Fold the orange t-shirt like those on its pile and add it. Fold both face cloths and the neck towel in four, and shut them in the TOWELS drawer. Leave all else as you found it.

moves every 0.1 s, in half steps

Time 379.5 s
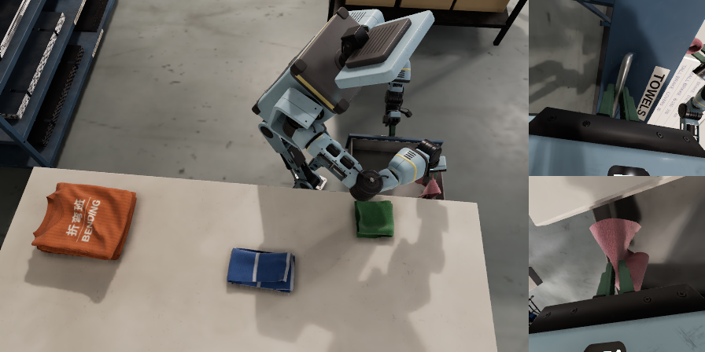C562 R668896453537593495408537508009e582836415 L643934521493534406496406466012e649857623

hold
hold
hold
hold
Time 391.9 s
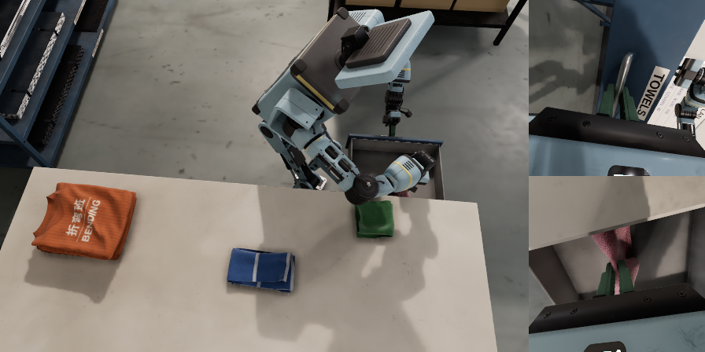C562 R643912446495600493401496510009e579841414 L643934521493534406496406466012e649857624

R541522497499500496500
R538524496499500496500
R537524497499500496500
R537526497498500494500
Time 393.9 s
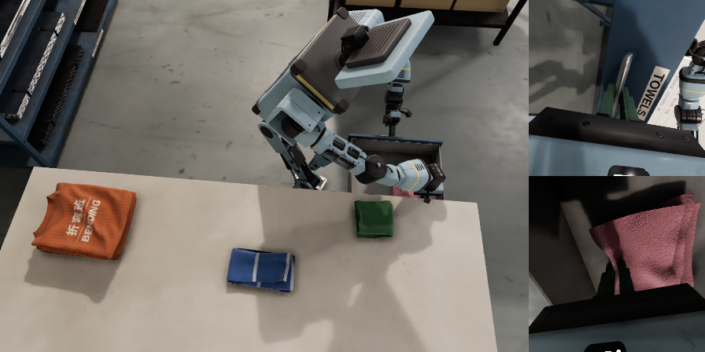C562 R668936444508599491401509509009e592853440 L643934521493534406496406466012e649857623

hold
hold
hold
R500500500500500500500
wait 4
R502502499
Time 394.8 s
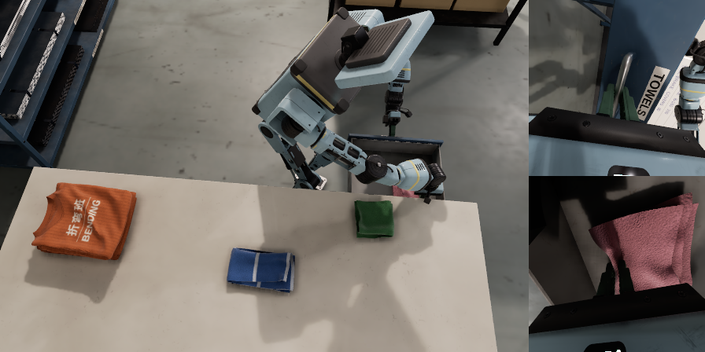C562 R668936444507599491401508509009e592853440 L643934521493534406496406466012e649857624

R502506499
R503506501499500496515
R504502499
R508488497501500497528
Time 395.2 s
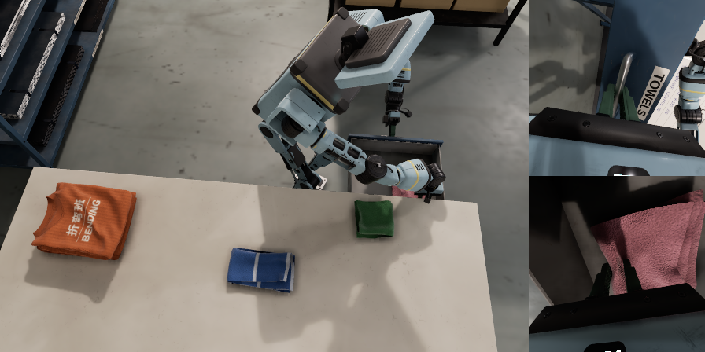C562 R668936444509599491401510509031e592853440 L643934521493534406496406466012e649857624

R516464499
R514444500500500500504
R501428504
R487422506
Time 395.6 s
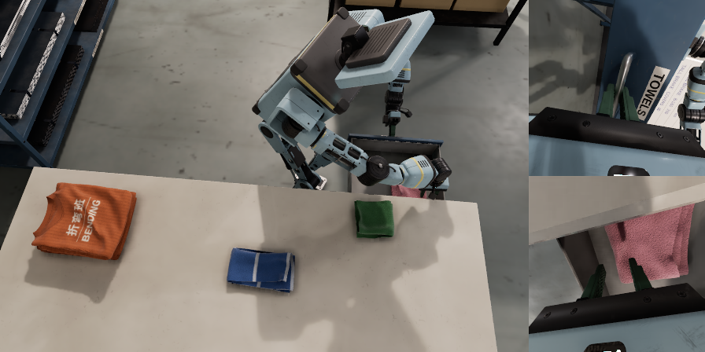C562 R670923445509599491401510509042e593847436 L643934521493534406496406466012e649857624

R480422506501500502500
R476422507501500504504
R469422504499500506500
R462424504500500507500
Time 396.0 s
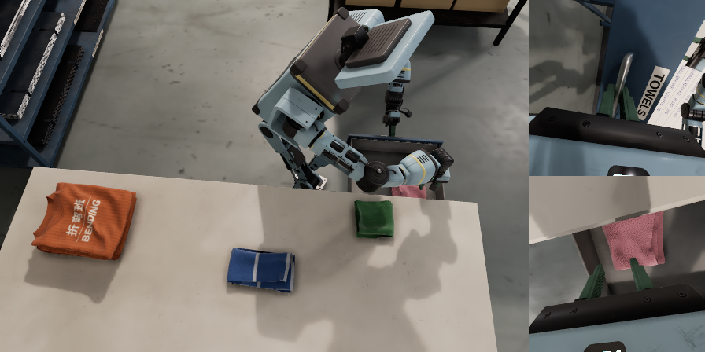C562 R664906446507599491401508509046e589839425 L643934521493534406496406466012e649857624

R454426504503500508500
R450428504503500508503
R446434505500500507500
R445442503500500507500
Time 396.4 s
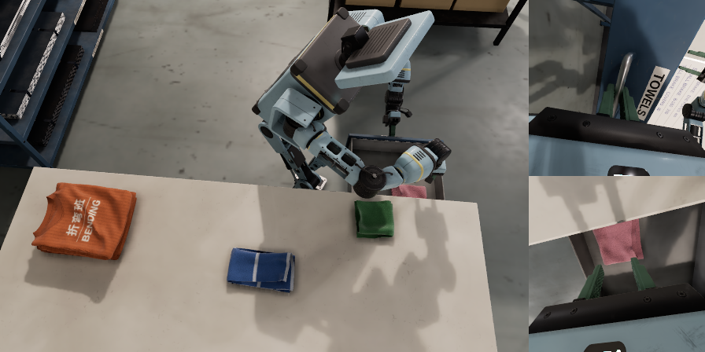C562 R653891447503600492400504509049e584831416 L643934521493534406496406466012e649857624

R447450499501500509500
R447456489502500511500
R446462473504500509500
R443464454504500509503
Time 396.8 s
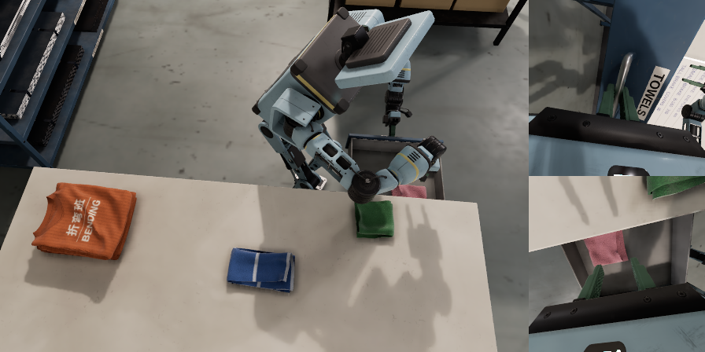C562 R642881443497600493400498509049e578826409 L643934521493534406496406466012e649857624

R443466439504502509500
R443472432504502509500
R445482428504500509500
R451488429504500509500
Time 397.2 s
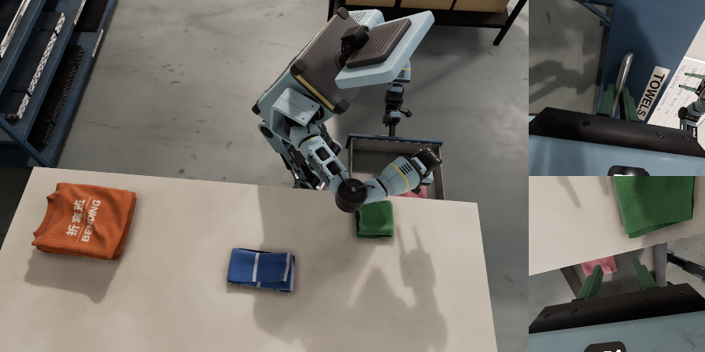C562 R630876428491599496401491509052e565823400 L643934521493534406496406466012e649857624

R456498433505500511500
R461508434505500511500
R463516433504500509500
R466522434503500508500
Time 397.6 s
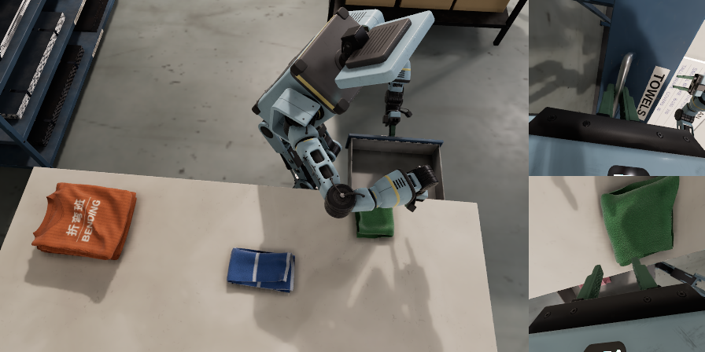C562 R621878413484599500402484509052e556824395 L643934521493534406496406466012e649857624

R472526439503500508500
R480524451504502507500
R487518463
R492512477499500503500
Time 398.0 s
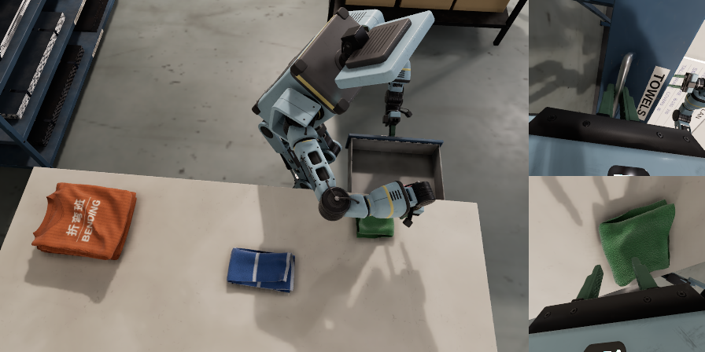C562 R617883404480598502403480509052e551826393 L643934521493534406496406466012e649857624

R496506491
hold
hold
R500506500
R500510500
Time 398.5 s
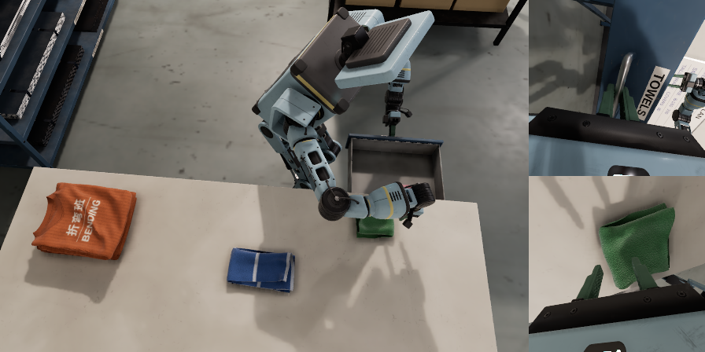C562 R617884403479598502403479509052e551826393 L643934521493534406496406466012e649857624

R498516501
R499520503
R498526504
R498526504501498502500
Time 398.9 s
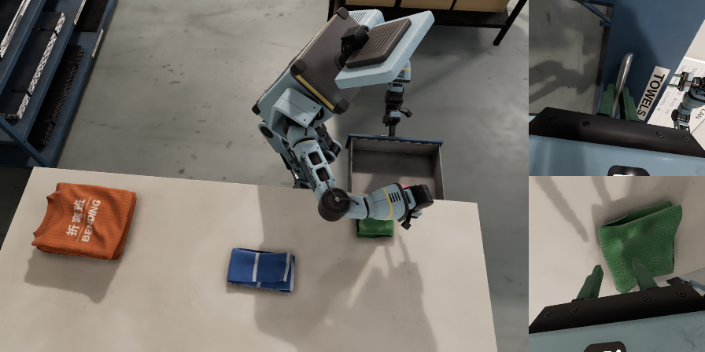C562 R616888403479598501403479509052e551828393 L643934521493534406496406466012e649857624

R497526502
R498524501
R498518501
R499512503
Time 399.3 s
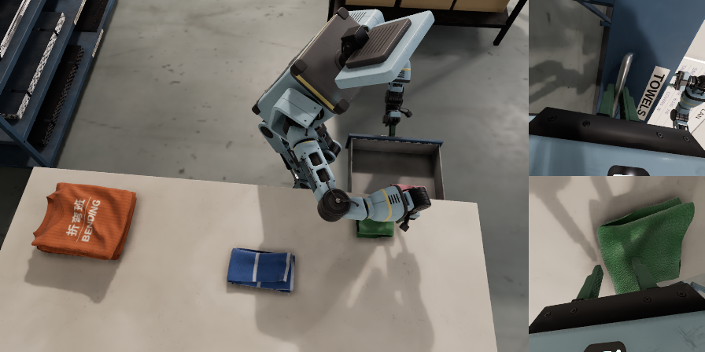C562 R616893404478598502403478508052e551831394 L643934521493534406496406466012e649857624

hold
R500502500
hold
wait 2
R500504500
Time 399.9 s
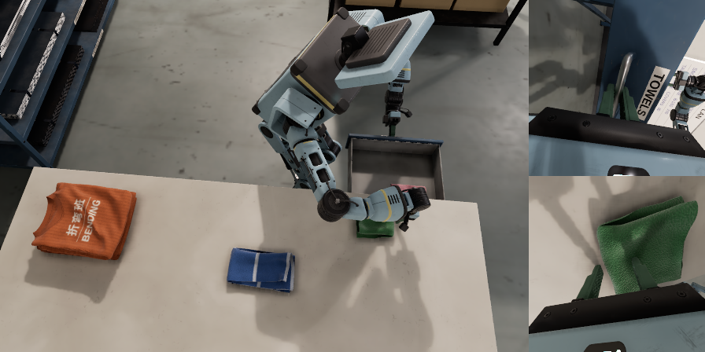C562 R616894404478598502403478508052e551831394 L643934521493534406496406466012e649857624

R498506501
R498508501
R497508499
R497508499
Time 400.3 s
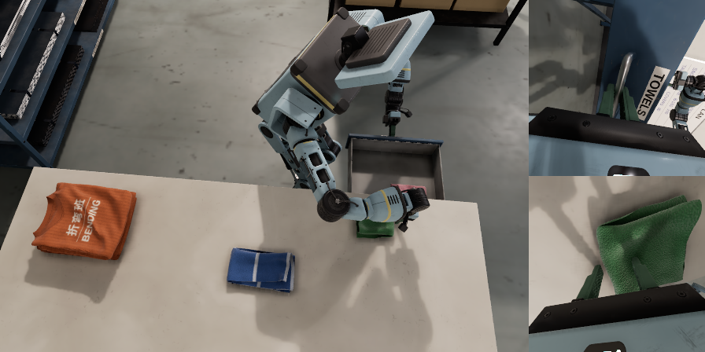C562 R616895404478598502403478508052e551832394 L643934521493534406496406466012e649857624

R497506499
R500508500
R500506500
R498506501
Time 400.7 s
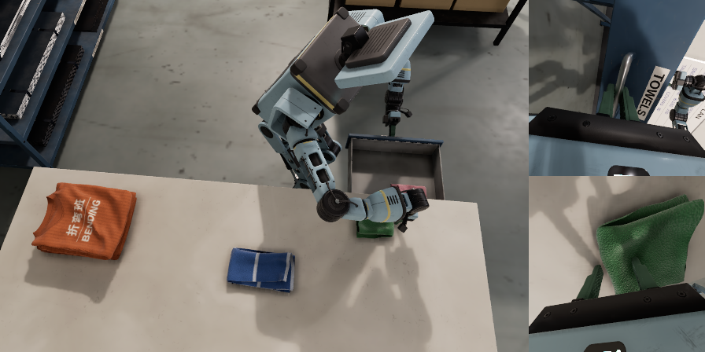C562 R615896404478598502403478508052e551832394 L643934521493534406496406466012e649857623

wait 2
R498506501500500500493
hold
R500506500
hold
